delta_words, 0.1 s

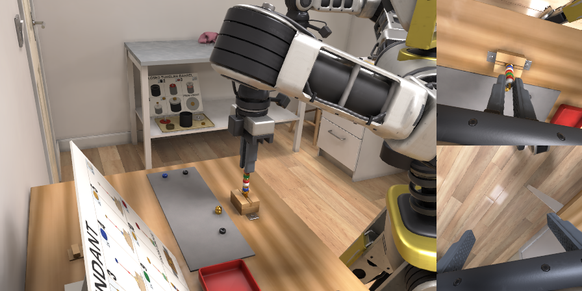R 222 299 1107, 0 100 0, -26 0 -96, 110. L 78 397 728, -1 100 -1, 38 -1 -93, 13. Base. Camera 506, 2 44 90, 100 -4 0

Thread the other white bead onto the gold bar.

R right 0 L right 0 open 15 B500500500
